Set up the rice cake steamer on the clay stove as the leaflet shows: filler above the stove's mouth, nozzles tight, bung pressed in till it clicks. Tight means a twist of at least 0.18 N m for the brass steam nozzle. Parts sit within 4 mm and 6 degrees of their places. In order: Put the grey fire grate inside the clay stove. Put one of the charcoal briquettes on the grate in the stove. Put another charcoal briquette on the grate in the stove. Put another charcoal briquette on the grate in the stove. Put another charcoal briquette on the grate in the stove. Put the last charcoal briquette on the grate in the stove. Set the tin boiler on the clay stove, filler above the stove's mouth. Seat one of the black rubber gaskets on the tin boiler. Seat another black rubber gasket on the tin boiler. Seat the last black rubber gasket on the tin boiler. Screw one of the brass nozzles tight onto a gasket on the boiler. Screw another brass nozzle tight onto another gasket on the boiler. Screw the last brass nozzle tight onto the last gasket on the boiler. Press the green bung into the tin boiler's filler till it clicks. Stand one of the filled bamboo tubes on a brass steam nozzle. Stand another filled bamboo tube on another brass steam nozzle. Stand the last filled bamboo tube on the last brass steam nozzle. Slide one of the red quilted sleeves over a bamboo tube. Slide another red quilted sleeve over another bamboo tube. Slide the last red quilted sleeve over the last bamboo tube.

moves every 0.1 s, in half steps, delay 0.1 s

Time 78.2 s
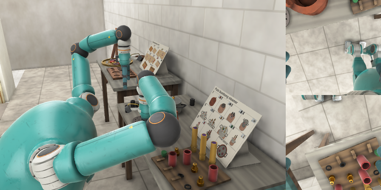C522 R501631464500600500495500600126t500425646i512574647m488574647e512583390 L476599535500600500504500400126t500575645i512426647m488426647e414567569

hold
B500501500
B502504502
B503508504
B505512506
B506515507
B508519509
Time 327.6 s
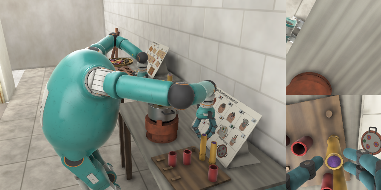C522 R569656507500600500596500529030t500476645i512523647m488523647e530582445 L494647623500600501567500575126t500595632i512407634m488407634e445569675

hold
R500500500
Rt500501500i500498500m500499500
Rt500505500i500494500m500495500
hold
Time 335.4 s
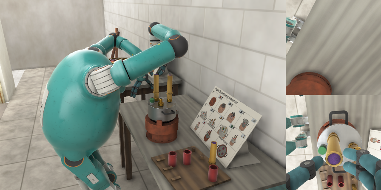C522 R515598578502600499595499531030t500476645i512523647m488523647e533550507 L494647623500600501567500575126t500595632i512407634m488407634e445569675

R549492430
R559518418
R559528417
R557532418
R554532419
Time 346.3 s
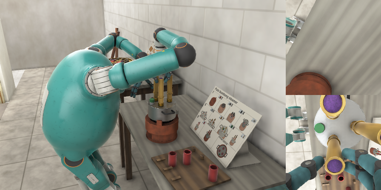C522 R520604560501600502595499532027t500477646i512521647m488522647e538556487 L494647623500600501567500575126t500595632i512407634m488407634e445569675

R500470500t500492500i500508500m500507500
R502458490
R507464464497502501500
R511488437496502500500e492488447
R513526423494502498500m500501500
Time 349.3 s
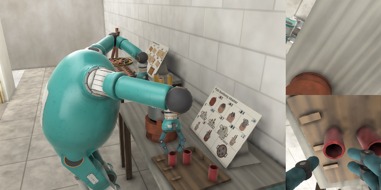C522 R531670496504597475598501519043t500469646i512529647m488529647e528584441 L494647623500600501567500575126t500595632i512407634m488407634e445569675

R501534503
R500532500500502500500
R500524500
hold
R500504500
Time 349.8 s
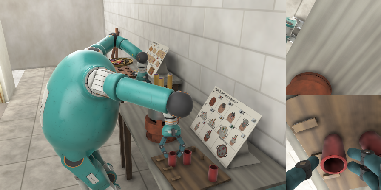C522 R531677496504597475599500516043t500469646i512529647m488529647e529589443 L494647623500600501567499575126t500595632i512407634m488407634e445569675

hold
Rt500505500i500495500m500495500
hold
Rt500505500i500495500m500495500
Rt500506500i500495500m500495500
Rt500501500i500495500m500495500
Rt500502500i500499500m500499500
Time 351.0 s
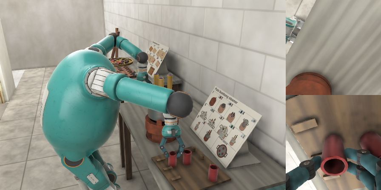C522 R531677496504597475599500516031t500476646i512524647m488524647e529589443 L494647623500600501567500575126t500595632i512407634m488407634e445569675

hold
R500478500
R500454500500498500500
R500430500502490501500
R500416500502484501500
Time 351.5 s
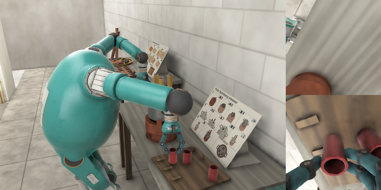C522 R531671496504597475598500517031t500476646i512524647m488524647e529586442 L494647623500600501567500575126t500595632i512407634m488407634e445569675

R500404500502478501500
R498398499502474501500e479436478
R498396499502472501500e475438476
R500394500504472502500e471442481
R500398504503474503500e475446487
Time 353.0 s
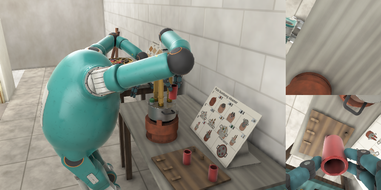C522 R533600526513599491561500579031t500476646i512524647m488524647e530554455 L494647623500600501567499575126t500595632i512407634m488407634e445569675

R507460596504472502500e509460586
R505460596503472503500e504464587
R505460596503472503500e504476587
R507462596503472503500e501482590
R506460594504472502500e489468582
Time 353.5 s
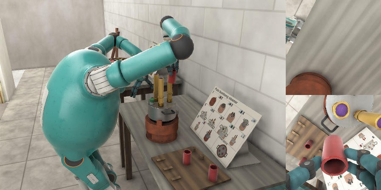C522 R534589552512599496538500592031t500476646i512524647m488524647e534546479 L494648623500600501567500575126t500595632i512407634m488407634e445569675

R504462588504476502500e483468575
R505474576502478501500e487486571
R504488558502482501500
R502500540502488501500
R502506520502494501500
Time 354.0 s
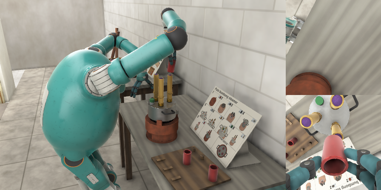C522 R535582572510599499519499598031t500476646i512524647m488524647e531541499 L494647623500600501567500575126t500595632i512407634m488407634e445569675

R501502507
hold
hold
hold
R501504498
R503508497
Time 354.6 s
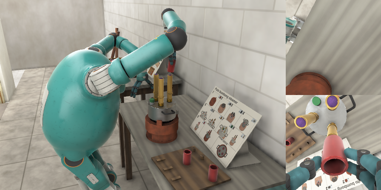C522 R536582574510599500517498598031t500476646i512524647m488524647e531542501 L494647623500600501567500575126t500595632i512407634m488407634e445569675

R505512498
R505512498
R503512499
R503510499
R500510500
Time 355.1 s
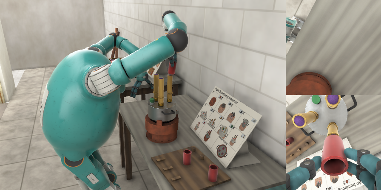C522 R537585574510599500517498598031t500476646i512524647m488524647e532544500 L494647623500600501567500575126t500595632i512407634m488407634e445569675

R497510501
R495510502
R493510501
R493508501
R493508501500500496500
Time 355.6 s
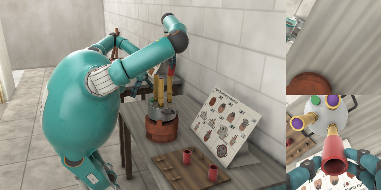C522 R536588574510599500517498598031t500476646i512524647m488524647e532545500 L494647623500600501567500575126t500595632i512407634m488407634e445569675

R493510501499500491500
R493512501498500488500
R493514501498500488500
R495510502498500488500
R495508502498500490500
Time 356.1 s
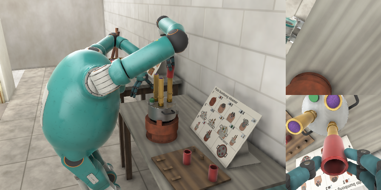C522 R534591574519598499517498598031t500476646i512524646m488524647e532544501 L494647623500600501567500575126t500595632i512407634m488407634e445569675

R496506500
hold
hold
R500516500500500496500
R499536502499500493500e502504501
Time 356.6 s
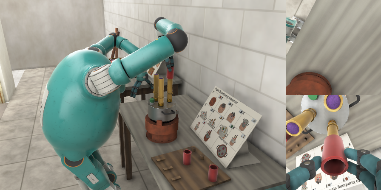C522 R533592574522597498517498598031t500476646i512524646m488524647e532544502 L494647623500600501567500575126t500595632i512407634m488407634e445569675

R499550502498500495500
R500552500499500497500
R500554500
R500554500
R500548500
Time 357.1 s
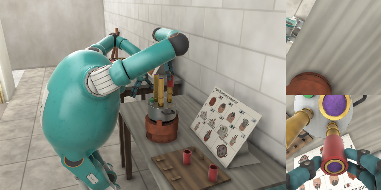C522 R534606574526597497517498598031t500476646i512524646m488524647e534548502 L494647623500600501567499575126t500595632i512407634m488407634e445569675

R500538500
R500528500
R500520500
R500510500
R500504500
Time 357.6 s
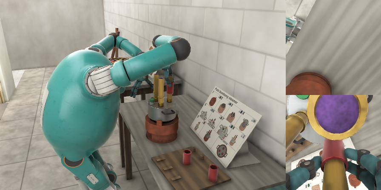C522 R534614574526597497517498598031t500476646i512524646m488524647e535553503 L494647623500600501567499575126t500595632i512407634m488407634e445569675

hold
hold
R498500499
hold
R499500497
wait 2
R500500500
Rt500506498i500494498m500494498
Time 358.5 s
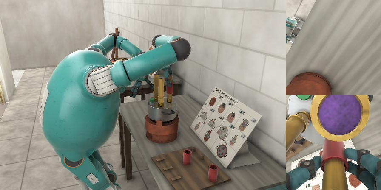C522 R533614574526597497517498599031t500476646i512524646m488523646e535553503 L494647623500600501567500575126t500595632i512407634m488407634e445569675

Rt500502500i500498500m500498500
Rt500499500i500501500m500501500
Rt500498500i500502500m500502500
Rt500498500i500503500m500503500
hold
R500496500
R500478500
R500454500t500496500i500502500m500503500
R500430500e484460496
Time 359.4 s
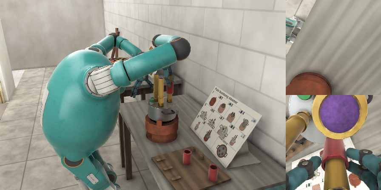C522 R533612574526597497517498599037t500473646i512527647m488527647e535552503 L494647623500600501567500575126t500595632i512407634m488407634e445569675

R502414494i500502500m500502500
R510416476500496500500
R519436450500494500500
R529480427500492500500
R532526416498490499500
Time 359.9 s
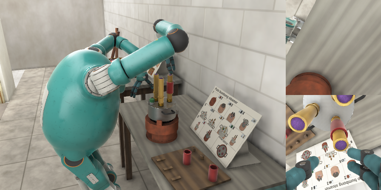C522 R535592569526597498515498599043t500469646i512529647m488529647e532543496 L494647623500600501567500575126t500595632i512407634m488407634e445569675

R532554414498490499500e512530410
R533560418500490500500e506532409
R531564417500490500500e502538409
R531566417498490499500e495538409
R531566417497490501500e487532412
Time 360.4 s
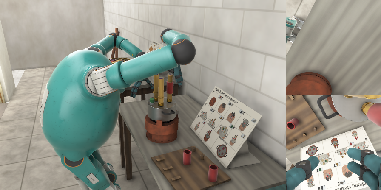C522 R544604547526596501505498600043t500469646i512529647m488529647e535551471 L494647623500600501567499575126t500595632i512407634m488407634e445569675

R531564417497490501500
R531566417500490500500
R530564419500488500500
R530564419498488499500
R531564417498490499500
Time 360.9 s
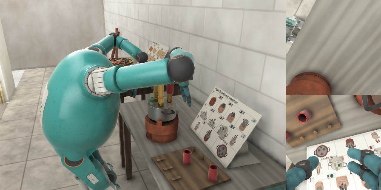C522 R552622524526597503495499600043t500469646i512529647m488529647e529560448 L494647623500600501567500575126t500595632i512407634m488407634e445569675

R531564417500490500500
R530564419500490500500
R531564417500490500500
R532564420500490500500
R532564420498490499500
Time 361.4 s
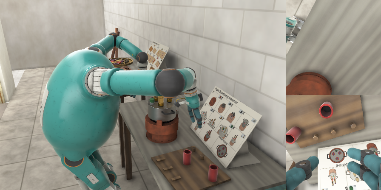C522 R561640502525597505485499599043t500469646i512529647m488529647e519566432 L494647623500600501567500575126t500595632i512407634m488407634e445569675

R531564417498490499500
R531564417500490500500e476504475
R530564419500490500500e481504483
R526558429500490500500
R522556438500492500500
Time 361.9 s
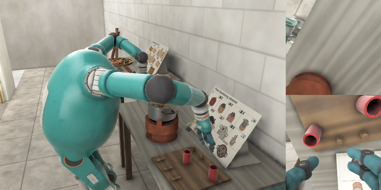C522 R569657480525597507476500597043t500469646i512529647m488529647e511568424 L494647623500600501567500575126t500595632i512407634m488407634e445569675

R517546455500494500500
R509538473500496500500
R505522489
R502508496498498499500
hold
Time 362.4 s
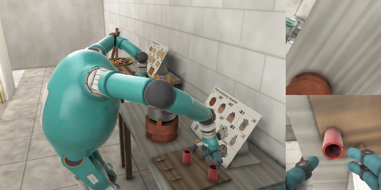C522 R573668470524597508471500596043t500469646i512529647m488529647e511572423 L494647623500600501567500575126t500595632i512407634m488407634e445569675

hold
R499512502
R500524500
R500532500
R500530500
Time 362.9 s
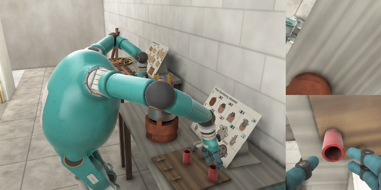C522 R573671470525597507470500595043t500469646i512529647m488529647e512573424 L494647623500600501567500575126t500595632i512407634m488407634e445569675

R500526500
R500520500
R500510500
R500502500503500499500
hold
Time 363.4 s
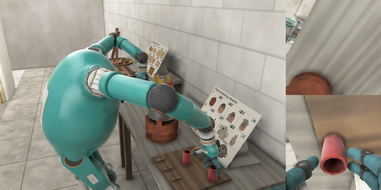C522 R573677470525597507470500595043t500469646i512529647m488529647e514576425 L494647623500600501567500575126t500595632i512407634m488407634e445569675

R500500500500500500500t500505500i500496500m500496500
Rt500506500i500495500m500495500
Rt500506500i500495500m500495500
Rt500506500i500495500m500495500
Rt500501500i500499500m500495500
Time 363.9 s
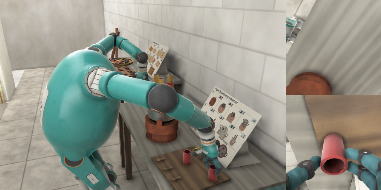C522 R573677470525597508470500595034t500474646i512525647m488525647e514576425 L494647623500600501567500575126t500595632i512407634m488407634e445569675

Rt500502499m500499500
Rt500505498i500497499m500498499
Rt500510497i500494498m500496498
Rt500508498
Rm500495499
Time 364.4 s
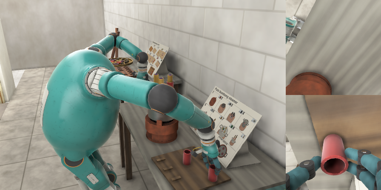C522 R573677470525597508470500595032t500476646i512525647m488524647e514576425 L494647623500600501567500575126t500595632i512407634m488407634e445569675

hold
hold
R500478500
R500452500i500494499m500494499
R500428500500496500500t500508498
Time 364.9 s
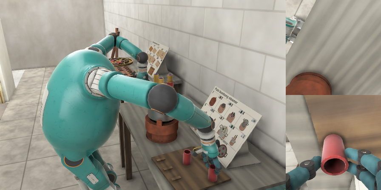C522 R573675470525597508470500595031t500476646i512525647m488524647e513575425 L494647623500600501567500575126t500595632i512407634m488407634e445569675

R497414503499494502500
R495402513498492504500i500493498m500494498
R491400522500490504500t500509498
R484402532500488504500t500509497i500492498m500493498
R478406541498488504500
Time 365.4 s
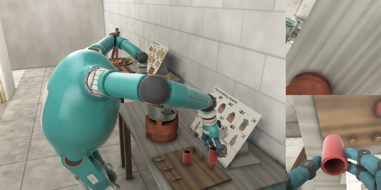C522 R572652472523597509464500593031t500476646i512524647m488523647e506566421 L494647623500600501567500575126t500595632i512407634m488407634e445569675

R473412554498488504500
R470420561498490504500e508480512
R466428570498490504500
R463434576499488502500
R462442579498488504500
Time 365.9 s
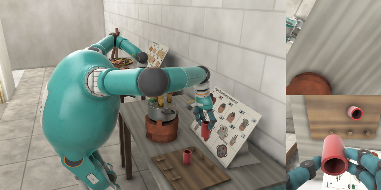C522 R564629487519598510455500589031t500476645i512524647m488523647e507561423 L494647623500600501567500575126t500595632i512407634m488407634e445569675

R462444579500490504500
R460444583500490504500
R458446582498490504500
R460446583499488502500e542478555
R460446583499488502500e540472560
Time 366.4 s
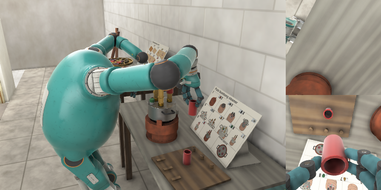C522 R553613509515598511446499584031t500476645i512524647m488523647e517558433 L494647623500600501567499575126t500595632i512407634m488407634e445569675

R458446582498490504500
R458446582498490504500
R460444583501488503500
R460444583501488503500
R458446582498488504500e522468581
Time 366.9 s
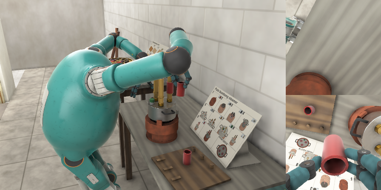C522 R542598532512599511437499578031t500476645i512524647m488523647e527551451 L494647623500600501567500575126t500595632i512407634m488407634e445569675

R458446582498488504500e515464587
R460446583498490504500e506460587
R460446583499490502500e503464590
R460444583499488502500
R458446584499488502500
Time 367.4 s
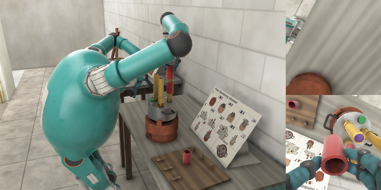C522 R531583554508599510430498571031t500476645i512524647m488523647e531542474 L494647623500600501567500575126t500595632i512407634m488407634e445569675

R457454586499488502500
R457466586499490502500
R462500575499490502500e484488578
R471532557499492502500
R484544532499494502500
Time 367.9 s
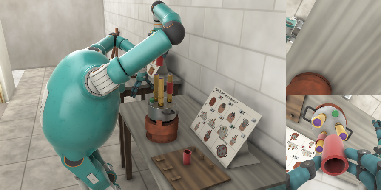C522 R519574576505599509423498564031t500476645i512524647m488523647e528536499 L494647623500600501567499575126t500595632i512407634m488407634e445569675

R495542513499494502500
R498526504
hold
hold
hold
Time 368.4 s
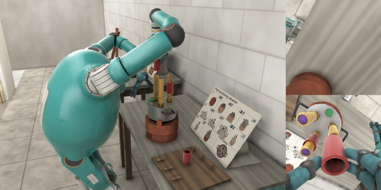C522 R517582581504600509420498560031t500476645i512524647m488523647e529539503 L494647623500600501567500575126t500595632i512407634m488407634e445569675

R500502500
R500506500503500499500
R501510503
R500512504
R498512504
R499510502
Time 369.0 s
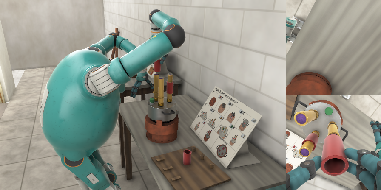C522 R517584581505599510420497560031t500476645i512524647m488523647e529540503 L494647623500600501567500575126t500595632i512407634m488407634e445569675

R500510500
R500512500
R497510497
R496508494
R496508494
